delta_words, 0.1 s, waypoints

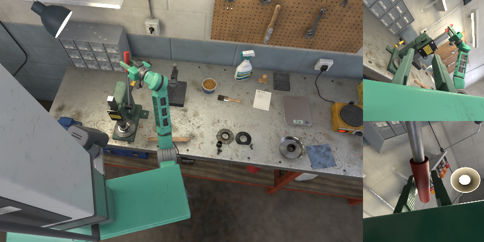R -310 1068 876, -76 11 64, -64 -31 -70, 33. L -554 1305 473, 29 -16 94, 67 -67 -32, 40. Base. Camera 1553, -1 90 45, 100 2 0

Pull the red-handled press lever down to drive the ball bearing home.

R left 11 up 16 near 34 tipaway 4 ccw 3 tipright 4 close 2 L left 1 near 1 tipaway 0 B500501500
